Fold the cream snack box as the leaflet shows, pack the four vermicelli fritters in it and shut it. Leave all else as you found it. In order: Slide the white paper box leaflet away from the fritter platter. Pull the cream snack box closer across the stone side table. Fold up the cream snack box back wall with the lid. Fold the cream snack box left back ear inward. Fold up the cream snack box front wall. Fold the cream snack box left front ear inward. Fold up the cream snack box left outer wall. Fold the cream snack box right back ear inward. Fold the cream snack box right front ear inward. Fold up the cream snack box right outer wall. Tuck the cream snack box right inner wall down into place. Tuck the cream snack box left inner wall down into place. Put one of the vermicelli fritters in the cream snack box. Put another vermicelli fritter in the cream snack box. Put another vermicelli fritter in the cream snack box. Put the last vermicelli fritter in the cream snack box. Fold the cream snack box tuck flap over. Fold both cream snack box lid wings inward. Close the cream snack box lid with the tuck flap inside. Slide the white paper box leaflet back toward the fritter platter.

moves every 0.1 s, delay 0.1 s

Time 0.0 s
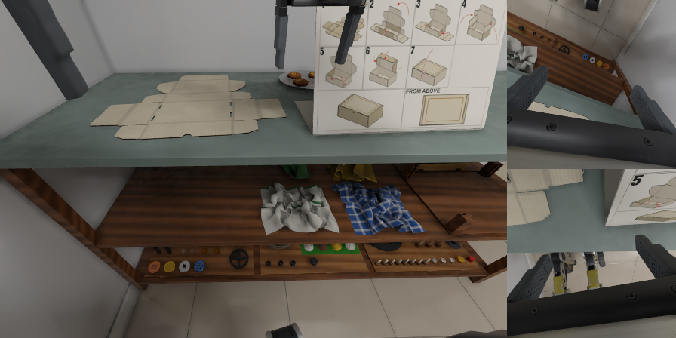C541 R528520352500600500597500523110e577480300 L451511289500600500403500476110e401472240

hold
R500498500 L500498500
R500492500e500492500 L500492500e500492500
R500485500e500484500 L500485500e500484500
R500479500e500479500 L500479500e500479500
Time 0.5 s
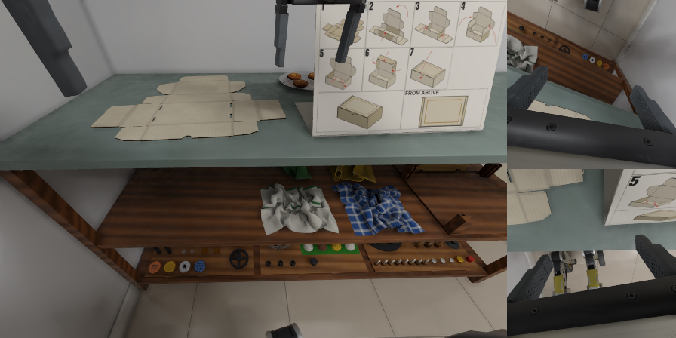C541 R528520352500600500597500523110e576481300 L451511289500600500403500476110e401473240

R500475500e499478500 L500475500e501478500
R500475500e499478500 L500475500e501478500
R500477500e499479500 L500477500e501479500
R500479500e500480500 L500479500e500480500
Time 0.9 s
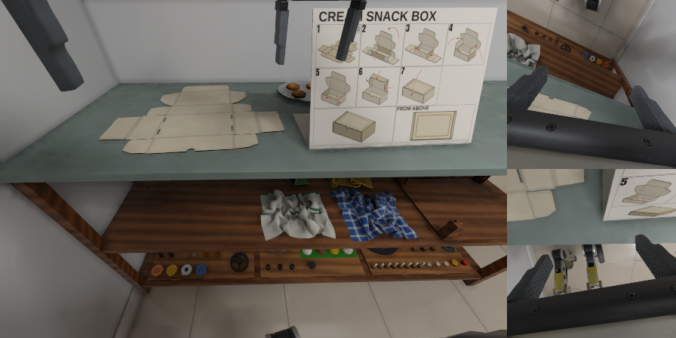C541 R528519352500600500597500523110e576480300 L451509289500600500403500477110e402473240

R500481500e500480500 L500481500e500480500
R500481500e500480500 L500481500e500480500
R500480500e500480500 L500480500e500480500
R500480500e500480500 L500480500e500480500
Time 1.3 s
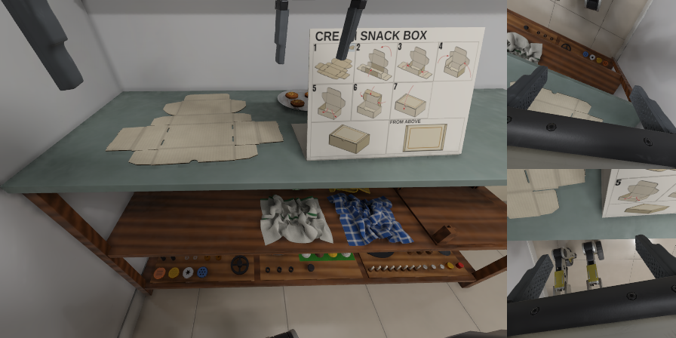C541 R528518352500600500597500523110e576480300 L451509289500600500403500477110e402473240

R500481500e500480500 L500481500e500480500
R500485500e502481500 L500485500e499481500
R500492500e502487501 L500492500e498487500
L500498500
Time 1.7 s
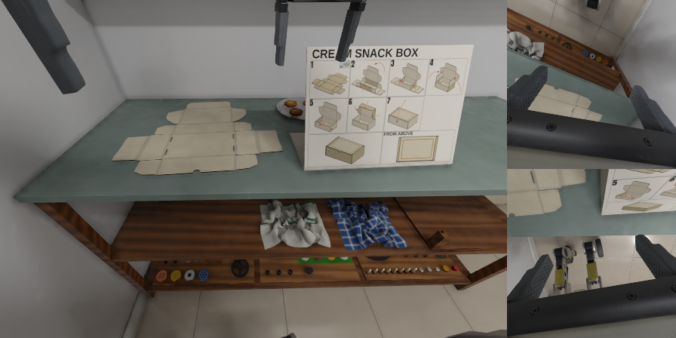C541 R528519352500600500597500523110e576480300 L451511289500600500403500477110e402473240

hold
hold
hold
hold
B500500496
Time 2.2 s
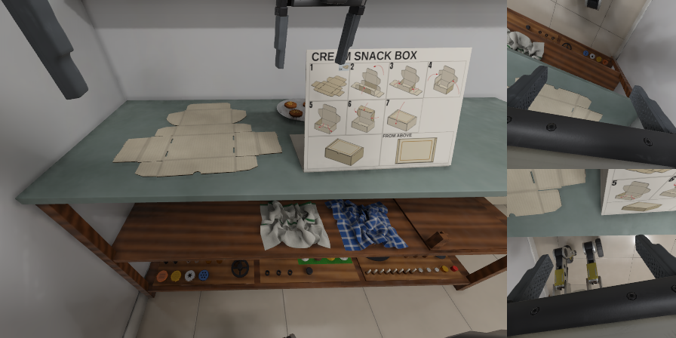C541 R528520352500600500597500523110e577480300 L451511289500600500403500476110e401472240

B500500488
B500500478
B500500470
R501500500 B500500462
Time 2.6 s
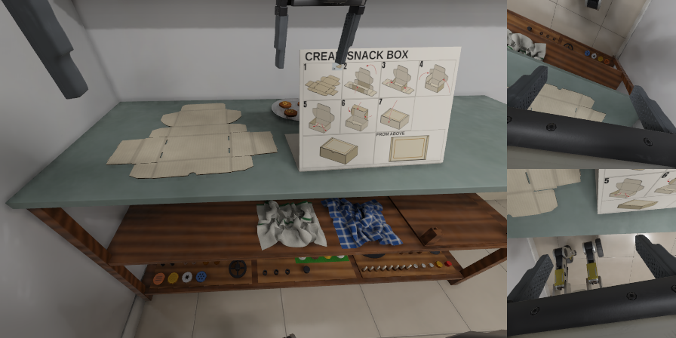C541 R528520352500600500597500523110e577480300 L451511289500600500403500477110e401472240

B500500454
L501500501 B500500447
R501500500 B500500441
B500500435
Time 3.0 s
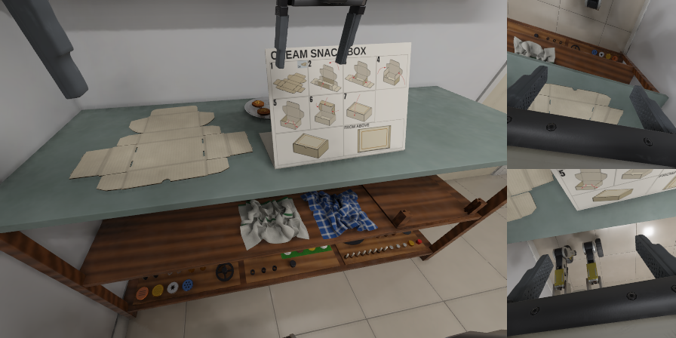C541 R528520352500600500597500523110e577480300 L452511289500600500403500477110e401472240

B500500430
B500500426
B500500423
R501499500 B500500421
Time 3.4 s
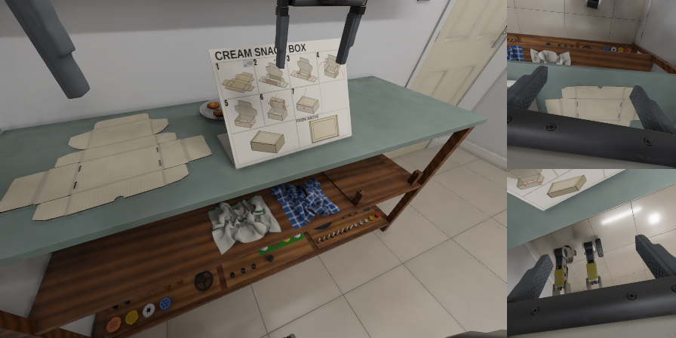C541 R529520352500600500597500523110e577480300 L452511289500600500403500477110e402472240

B500500420
B500500419
B500500420
B500500422
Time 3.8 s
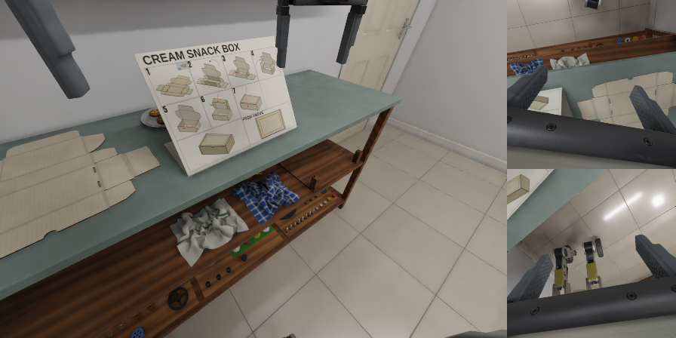C541 R529520352500600500597500523110e577480300 L452511289500600500403500477110e402472240

B500500424
B500500427
B500500432
B500500438
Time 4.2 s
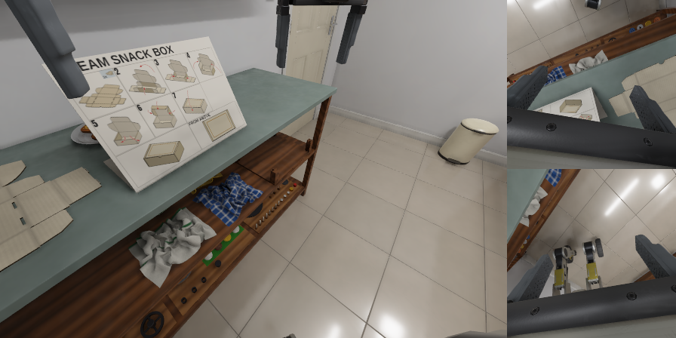C541 R529520352500600500597500523110e577480300 L452511289500600500403500477110e402472240

R499500499 B500500444
B500500450
R499500500 B500500458
B500500466
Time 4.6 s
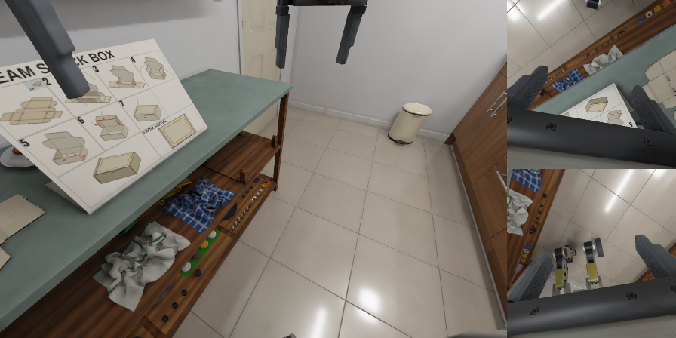C541 R529520352500600500597500523110e577480300 L452511289500600500403500477110e402472240

B500500474
L499500499 B500500482
R499500500 B500500491
B502500503
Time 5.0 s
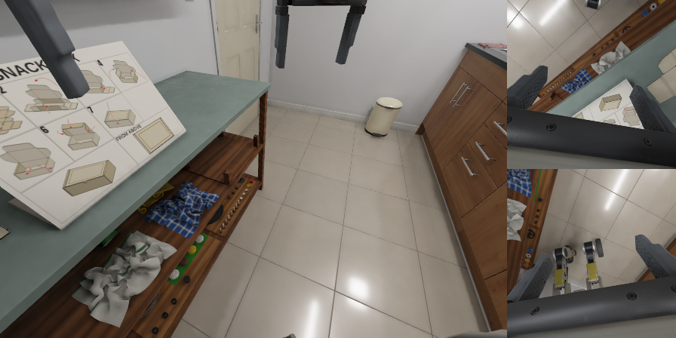C541 R528520352500600500597500523110e577480300 L451511289500600500403500477110e401472240

B507500518
B514500534
R498500501 L499500501 B521501548
B526502559
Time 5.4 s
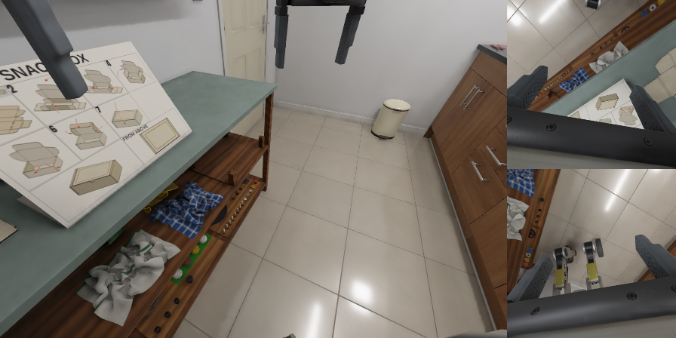C541 R528520352500600500597500523110e577480301 L451511289500600500403500476110e401472240

R498500501 L498500500 B528502565
B529501567
B527501563
B523501555
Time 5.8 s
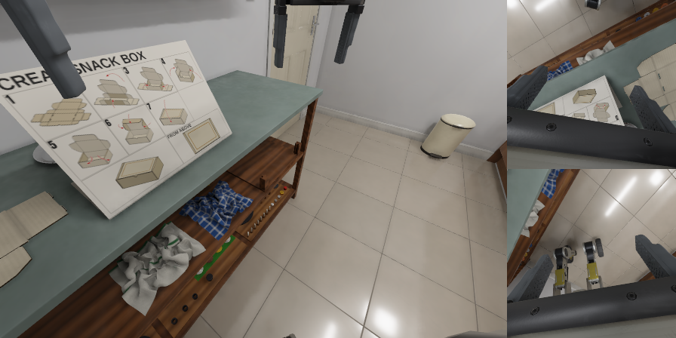C541 R528520352500600500597500523110e576480301 L451511289500600500403500476110e401472239

B518501543
L501500499 B512501528
R502500499 B504501511
L502500500
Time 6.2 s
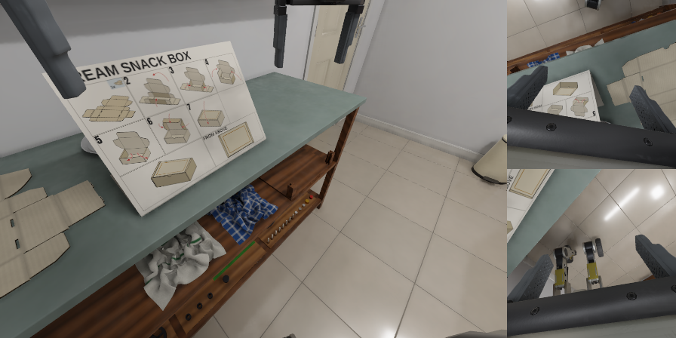C541 R528520352500600500597500523110e576480300 L451511289500600500403500477110e401472239

hold
hold
L499500501
hold
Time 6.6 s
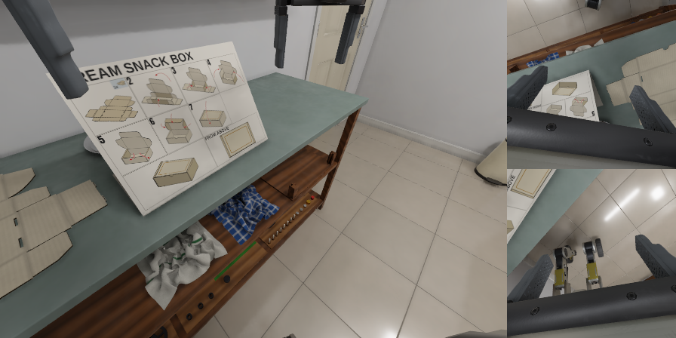C541 R528520352500600500597500523110e577480300 L452511289500600500403500476110e401472240

hold
hold
hold
L500500501
L500501505502501499500
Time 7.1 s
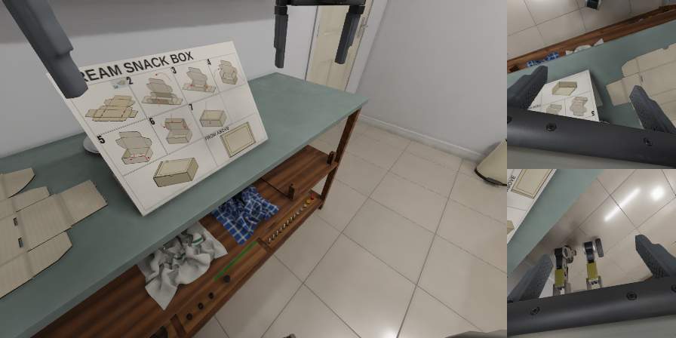C541 R528520352500600500597500523110e577480300 L451511289500600500403500476110e401472240

L500502510504502497500
L500502515505502495500
L500503520507503495500e496504501
L500503525510504494500e495505501
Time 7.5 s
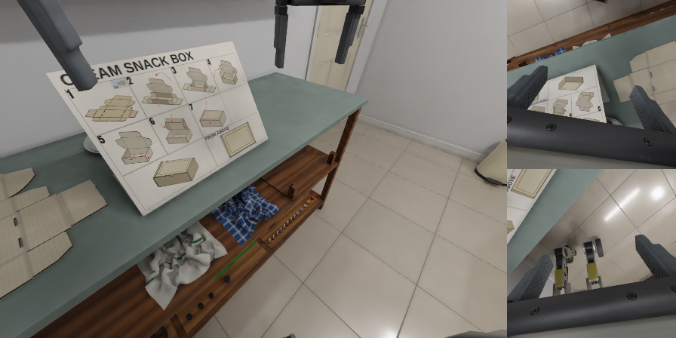C541 R528520352500600500597500523110e577480300 L451512294505600506402506479110e400474241

L499502530512504493500e492508502
L497502535514505492500e491510503
L495501540516505493500e490511502
L493499544519506493500e489512502
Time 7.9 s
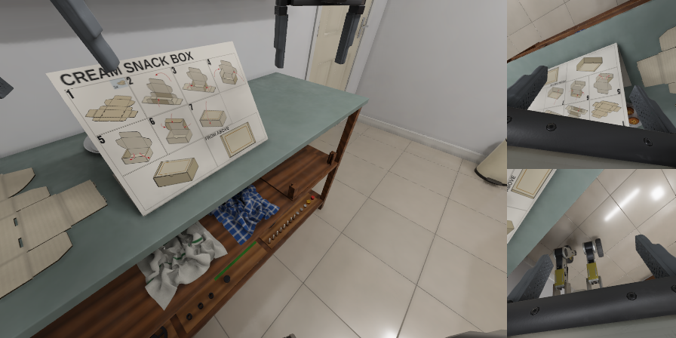C541 R528520352500600500597500523110e577480300 L451513308517596524403520489110e397477241

L489497546521506494500e488514502
L485495548523506496500e487516501
L481493550525507497500e487517501
L476492550528506499500e486518500
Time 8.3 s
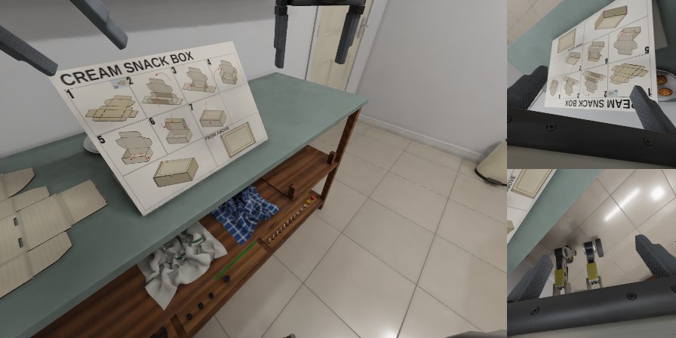C541 R528520352500600500597500523110e577480300 L445511329527582551404528506110e392483243

L471490548529506502500e486519498
L467489545530505505500e487520498
L463488541532504508500e487521497
L460487536532504511500e486522495
